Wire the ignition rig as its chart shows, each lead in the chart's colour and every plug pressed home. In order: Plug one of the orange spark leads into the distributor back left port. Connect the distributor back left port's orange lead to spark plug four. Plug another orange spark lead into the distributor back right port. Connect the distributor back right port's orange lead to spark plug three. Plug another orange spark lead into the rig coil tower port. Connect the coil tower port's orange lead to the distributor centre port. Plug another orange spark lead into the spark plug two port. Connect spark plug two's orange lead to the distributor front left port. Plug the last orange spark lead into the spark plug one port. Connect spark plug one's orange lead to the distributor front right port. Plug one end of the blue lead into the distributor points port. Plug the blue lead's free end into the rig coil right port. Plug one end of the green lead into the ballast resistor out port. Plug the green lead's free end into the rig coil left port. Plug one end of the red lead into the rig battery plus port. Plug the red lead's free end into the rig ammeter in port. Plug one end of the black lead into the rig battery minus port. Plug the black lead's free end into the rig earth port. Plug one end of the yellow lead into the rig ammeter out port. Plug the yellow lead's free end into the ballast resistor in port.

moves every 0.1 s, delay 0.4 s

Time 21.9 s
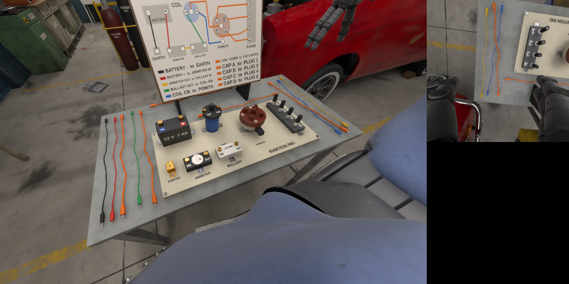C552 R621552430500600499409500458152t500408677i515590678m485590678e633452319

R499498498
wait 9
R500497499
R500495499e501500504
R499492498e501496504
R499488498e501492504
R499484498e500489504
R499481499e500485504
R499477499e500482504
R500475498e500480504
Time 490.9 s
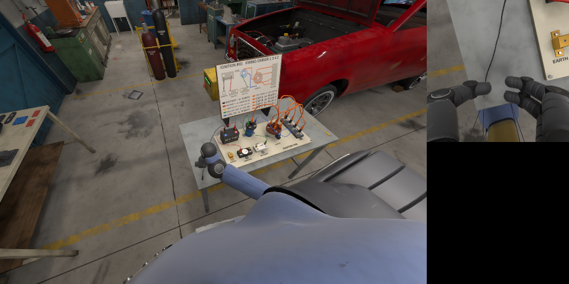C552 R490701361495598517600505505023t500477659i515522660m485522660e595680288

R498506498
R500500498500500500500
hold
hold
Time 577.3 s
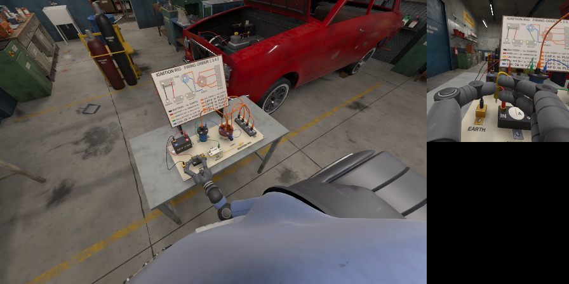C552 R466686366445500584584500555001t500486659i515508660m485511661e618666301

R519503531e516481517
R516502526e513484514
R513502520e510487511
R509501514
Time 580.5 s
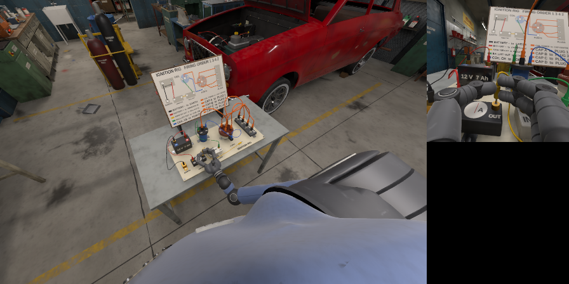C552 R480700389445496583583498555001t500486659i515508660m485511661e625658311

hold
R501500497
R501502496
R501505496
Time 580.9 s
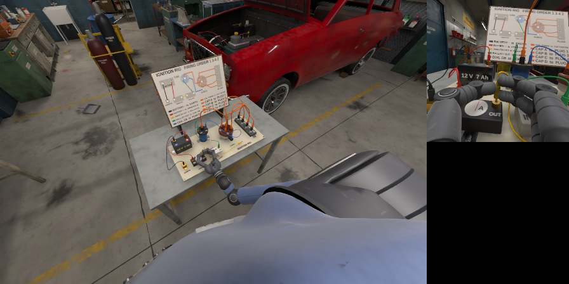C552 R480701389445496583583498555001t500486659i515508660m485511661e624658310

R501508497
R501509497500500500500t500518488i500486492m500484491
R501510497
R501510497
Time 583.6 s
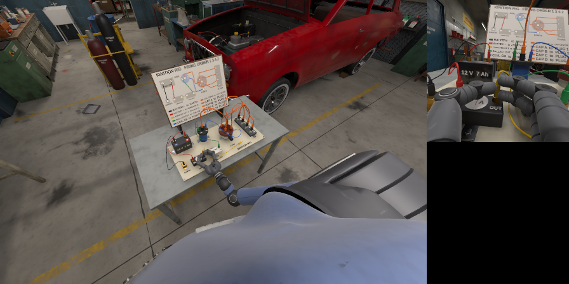C552 R480703389445496583583499555001t500486660i515508661m485511662e623659309

R500498498t500516488i500488491m500485491
Rt500506494i500498495m500495495
Rt500495498i500509498m500506498
Rt500490499i500512499m500510498
Rt500489501i500513501m500511500
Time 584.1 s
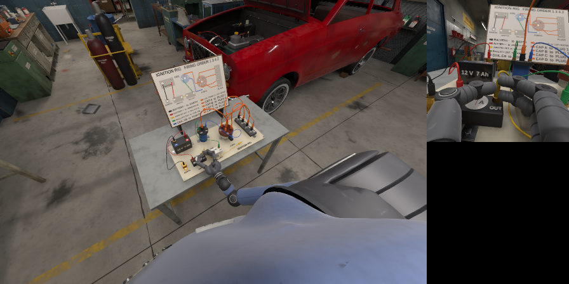C552 R480704389445496583583498555001t500486660i515508661m485511662e624659309

Rt500494501i500507501m500507501
Rm500502500
R500498498
R506494490
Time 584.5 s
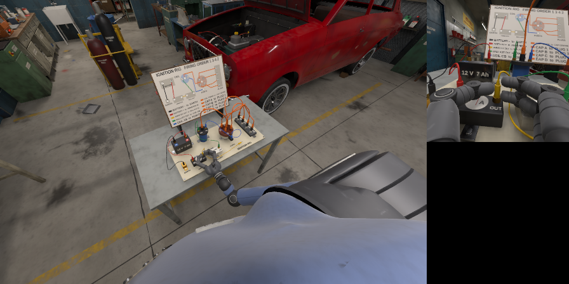C552 R480703389445495583583498555015t500480658i515517659m485518659e624659310

R513488482499500499500
R522483480497496497500e537474497
R528479484495492494500
R531482492493489491500
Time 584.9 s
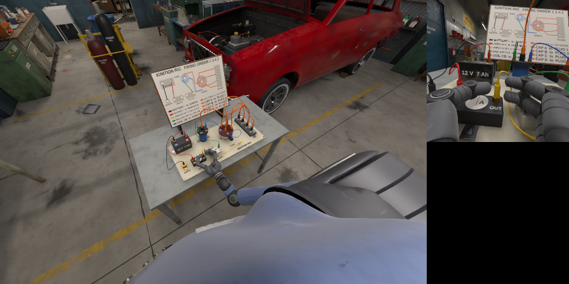C552 R481703388445495583583498555023t500476659i515522660m485522660e624659309

R528488501492487489500
R526493507492486488500
R526495511492485487500
R527495512492484486500
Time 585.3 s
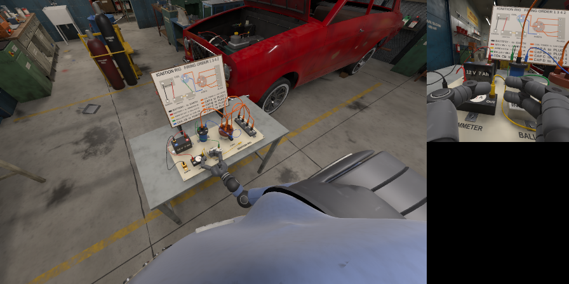C552 R490697381439504579579497561023t500476659i515522660m485522660e636650309

R529495515491483485500
R534495515491482483500
R539494516491481481500
R541495514492481481500
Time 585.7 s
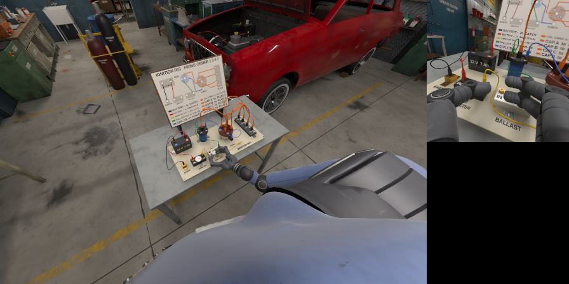C552 R501695384428524565565492575023t500476659i515522660m485522660e654623320

R542495513493482480500
R542496510495483478500
R541497509497484477500
R537498511498485476500
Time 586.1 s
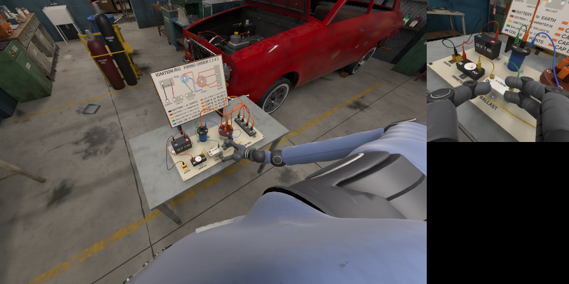C552 R515694389423548543543488589023t500476659i515522660m485522660e664592329

R533499515499486475500
R528499521500486474500
R522501526500487474500
R516502531500488473500
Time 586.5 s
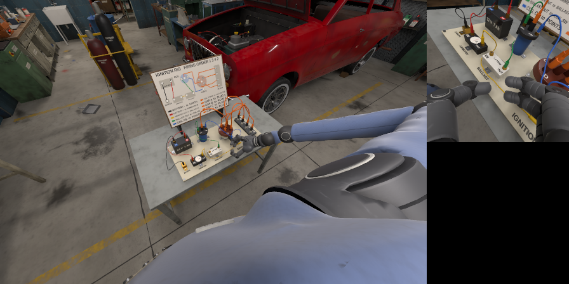C552 R532694392433571524518484597023t500476659i515522660m485522660e669571331

R511504534501489473500e465537537
R507507536501489475500e459536541
R505511534502490477500e458535538
R502515527502492481500
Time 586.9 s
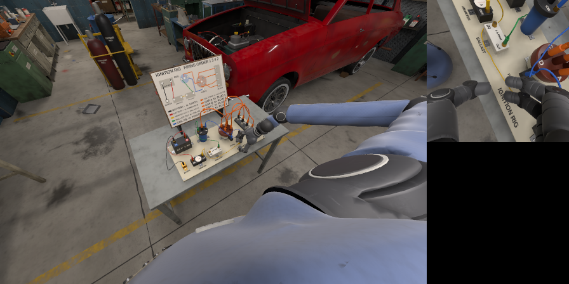C552 R544696401458590514493481598023t500476659i515522660m485522660e666572336

R500516519502495487500
R499516511501498492500
R499514505501499495500
R499508501
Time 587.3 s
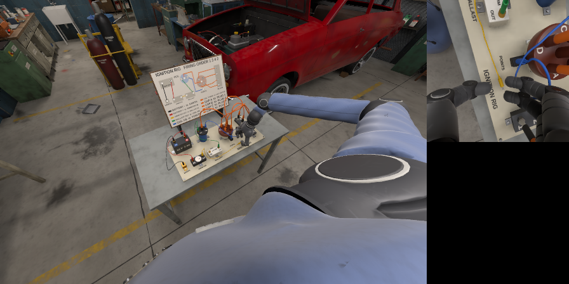C552 R549700415486598512473484595023t500476659i515522660m485522660e652585349

hold
hold
hold
hold
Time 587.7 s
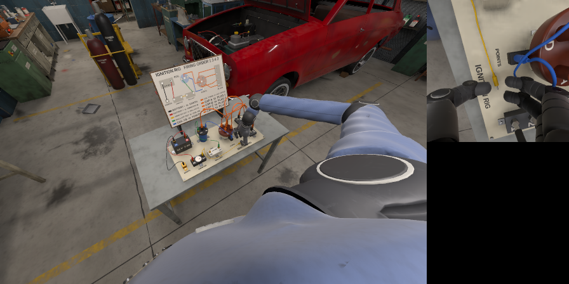C552 R549707420495599513468486594023t500476659i515522660m485522660e644593355

R498504498500495497500
R498511496499490494500
R497517495499489493500
R499519497500491495500
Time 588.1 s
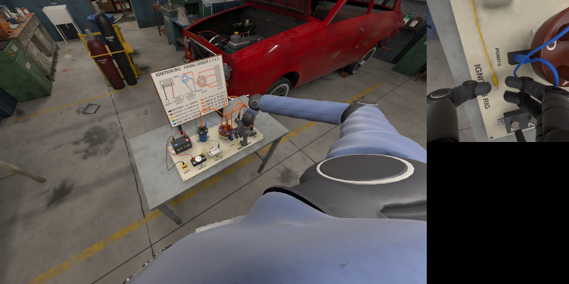C552 R549707420495599513468486594023t500476659i515522660m485522660e643594356

R498522497
R497521500499498497500
R497515501i500501500
R497511501
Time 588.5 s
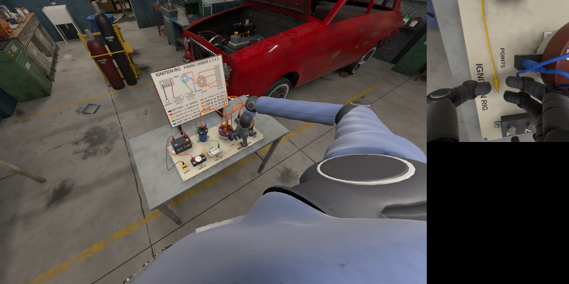C552 R549712419500599513456488589023t500476659i515522660m485522660e640596358

Ri500502500
hold
R498505500t500499504i500503501
Rt500498504i500504501
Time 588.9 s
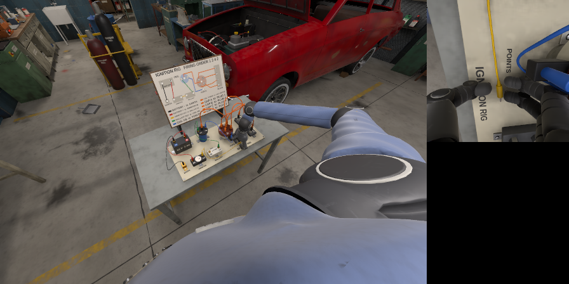C552 R549719419501599513454489588021t500478656i515520660m485522660e638600358

Rt500498505
Rt500497506i500504502
Rt500501504i500498501m500496500
R497503501t500502503i500496501
R498502501m500495500
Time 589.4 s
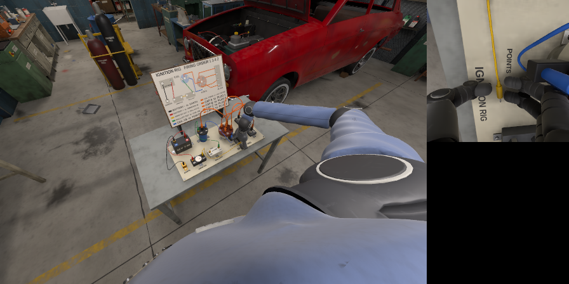C552 R549719420502599512453490588020t500478656i515520659m485522660e637601359

R498501500t500502502i500496500m500495500
Rt500502502i500496501m500495500
Rt500502502i500496501m500495501
Rt500502501i500496500m500495500
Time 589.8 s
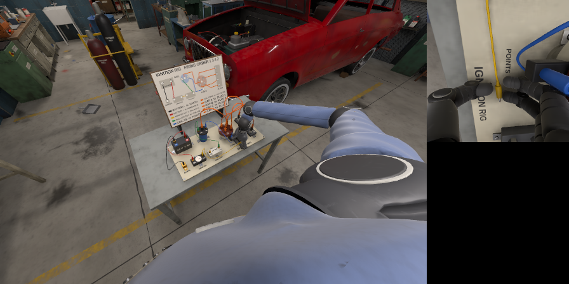C552 R549719420502599511453491588015t500481657i515517659m485519660e637601359

Rt500498501i500495500m500500499
Rm500501499
Rt500500501i500500501m500498499
Rt500503499i500499499m500495498
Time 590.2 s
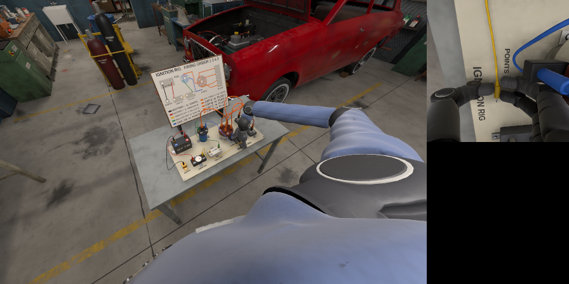C552 R549719420502599512453491588007t500483657i515512660m485513660e637601359

Rt500506498i500497498m500493497
Rt500507497i500495497m500493497
Rt500505499i500496499m500495498
Rt500505499m500494498
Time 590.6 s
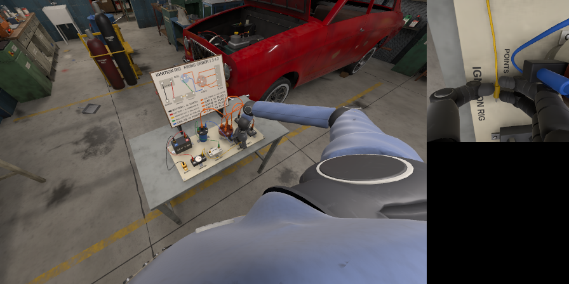C552 R549719420502599512453490588006t500483657i515509659m485513660e637601359

Rt500506498i500495498
Rt500507497m500493497
hold
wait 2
Rt500505498i500497498m500495498
